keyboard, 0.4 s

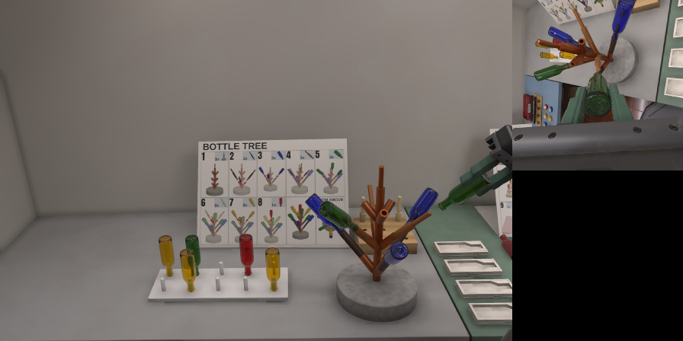R 394 398 867, -61 72 34, 79 60 13, 32. Base. Camera 712, -2 37 93, 100 5 0

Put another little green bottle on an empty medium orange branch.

> a6 f7 w8 x6
